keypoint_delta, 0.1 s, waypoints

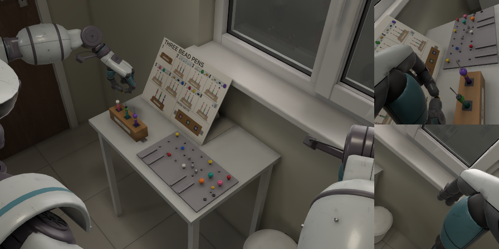R 345 648 507, -1 100 0, 64 1 77, 119, tips 21 -14 152, 30 130 154, 6 130 155. L -253 940 1243, 6 100 -2, -95 6 30, 0, tips 24 -43 134, 27 -69 136, 9 -55 80. Base. Camera 1823, 0 67 74, 100 0 0

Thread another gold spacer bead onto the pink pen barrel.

R499500499502502502502500501 L478494514499500499499500498t501496498i501505498m500500500 B500499501
